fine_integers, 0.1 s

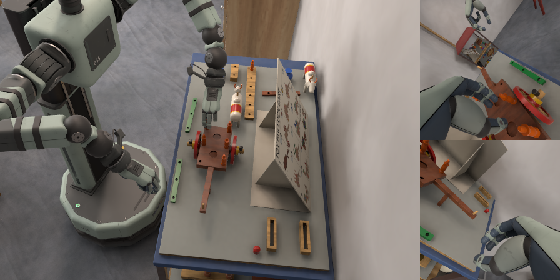R 469 -335 184, 8 0 -100, 99 8 8, 18, tips 13 24 105, 19 55 106, 5 54 106, -9 33 55. L 515 -22 167, 4 -5 -100, -29 96 -6, 27, tips 12 -20 105, 20 -59 106, 5 -59 105, -8 -33 55. Base. Camera 859 -834 1171, -24 58 -78, 92 40 2
46864,-33459,18385,20841,22686,927,1775,1259,2418,10467,1937,5482,10564,489,5424,10574,-853,3349,5540,51540,-2246,16738,-4549,30791,-804,2682,1214,-1970,10505,1961,-5926,10559,520,-5898,10527,-814,-3349,5530,0,0,0

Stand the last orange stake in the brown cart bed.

46887,-33349,18426,20832,22676,915,1817,1276,2424,10468,1935,5487,10562,406,5344,10575,-855,3349,5550,51531,3177,17374,-5364,30685,-1079,2694,1228,-1949,10504,1958,-5938,10558,516,-5887,10524,-817,-3350,5492,2,-7,2
